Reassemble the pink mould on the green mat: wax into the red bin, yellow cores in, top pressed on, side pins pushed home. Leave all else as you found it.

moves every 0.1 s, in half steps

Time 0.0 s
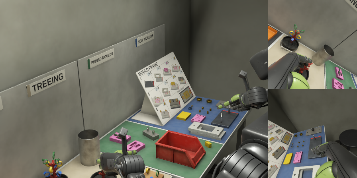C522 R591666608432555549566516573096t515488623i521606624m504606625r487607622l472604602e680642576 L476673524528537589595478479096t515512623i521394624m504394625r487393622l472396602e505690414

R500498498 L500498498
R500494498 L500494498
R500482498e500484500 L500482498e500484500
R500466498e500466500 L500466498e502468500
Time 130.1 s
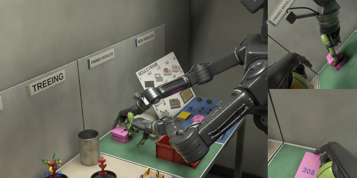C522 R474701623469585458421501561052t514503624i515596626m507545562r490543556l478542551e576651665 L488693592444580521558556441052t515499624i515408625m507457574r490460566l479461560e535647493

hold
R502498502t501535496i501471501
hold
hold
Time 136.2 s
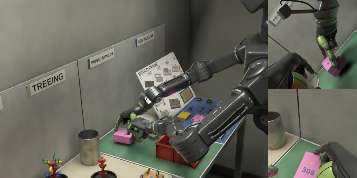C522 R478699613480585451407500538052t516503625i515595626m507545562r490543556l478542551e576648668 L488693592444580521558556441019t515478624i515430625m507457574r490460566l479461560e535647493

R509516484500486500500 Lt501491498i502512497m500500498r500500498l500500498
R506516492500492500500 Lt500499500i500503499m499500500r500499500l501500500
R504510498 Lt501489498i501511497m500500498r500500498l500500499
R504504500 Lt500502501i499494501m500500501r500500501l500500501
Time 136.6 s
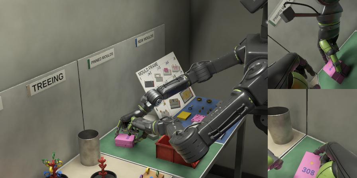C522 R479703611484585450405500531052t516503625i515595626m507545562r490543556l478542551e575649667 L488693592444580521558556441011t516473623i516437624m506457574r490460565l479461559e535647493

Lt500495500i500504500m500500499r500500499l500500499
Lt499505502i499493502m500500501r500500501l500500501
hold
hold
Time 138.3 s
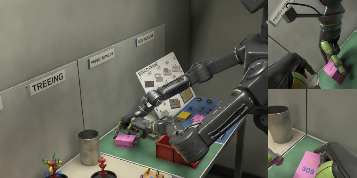C522 R479704611484585449405500531072t516488623i515606623m507543571r490541562l478540556e576649667 L488693592444580521558556441015t515475625i515432625m507457574r490460566l478461560e535647493

Ri500501499r500499505l501499504
Ri500498501m500501502
hold
Rr500500501l500500501
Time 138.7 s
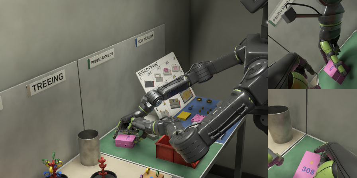C522 R479704611484585449405500531071t515489623i515606624m507544574r490540565l479539559e576649667 L488693592444580521558556441015t515475625i515432625m507457574r490460566l478461560e535647493

hold
R502496500i500499500
R502488500 L506496506496502502500
R502476502e494486508 L513496511490504504500
R502462510e495476516 L521494523484506509500
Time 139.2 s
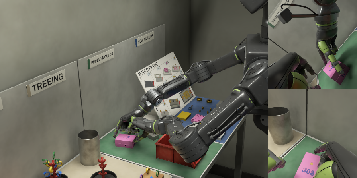C522 R479701611484585449405500531071t515489623i515604624m507544574r490540566l478539560e575648668 L489692593443580519556555438015t515475625i515432625m507457574r490460566l478461560e534646494

R505452522502500498500 L527494531479508513500
R506448542506500494500 L532492539473512515500
R505454562510500490500 L536494542469512515500
R497462572513500483500 L536492544469512517500e478490557
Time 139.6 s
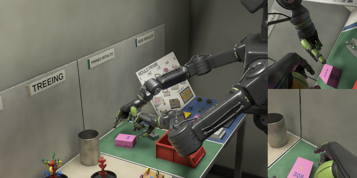C522 R480692620487587453405503531071t515489623i515604624m507544574r490540566l478539560e575640674 L494691600436577509546547424015t515475625i515432625m507457574r490460566l478461560e531646502

R489466569517500479500 L536494542469512517500e481488559
R478466539519500475500 L536496540469514517500e485490559
R466464503521498475500 L536498540469514515500
R459466470519498477500 L536498538469512515500
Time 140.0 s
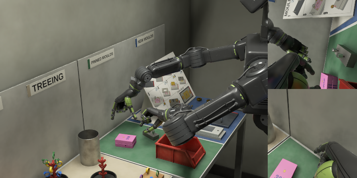C522 R476686629503594465406515532071t515489623i515605624m507544574r490540566l478539560e567630670 L501691609428569498532532411015t515475625i515432625m507457574r490460566l478461560e527644515

R460472452517500481500 L536498538469512517500
R472482453511500487500 L538502540469512517500
R485488467508500494500 L536504540469512517500e501492568
R493492484 L534510539473512515500e503492562
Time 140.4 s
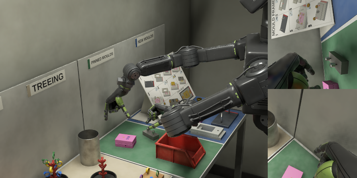C522 R469682621513596474408521533071t515489623i515605624m507544574r490540566l478539560e557625655 L508691617419558490521513403015t515475625i515432625m507457574r490460566l478461560e527643529

R500496496 L531514533477510513500
L523514523482508509500
L515510513488506505500
L506506504494502502500
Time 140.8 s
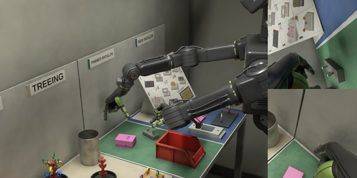C522 R469681621513596474408521534071t515489623i515605624m507544574r490540566l478539560e557625654 L513694623414550488514500401015t515475625i515432625m507457574r490460566l478461560e529643538

hold
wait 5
R502498498
hold
hold
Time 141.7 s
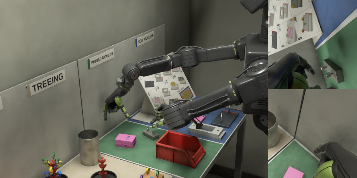C522 R469682620513596474408521534071t515489623i515605624m507544574r490540566l478539560e557625654 L513694623414550488514500401015t515475625i515432625m507457574r490460566l478461560e529643538

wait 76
L502504498
L502512498500502500500
L502522498500504500500
L502528498
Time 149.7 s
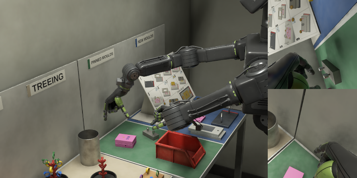C522 R469682620513596474408521534071t515489623i515605624m507544574r490540566l478539560e557625654 L513697623414550489513500401015t515475625i515432625m507457574r490460566l478461560e529645538

L502530498500502500500
L502526498
L502518498
L502510498
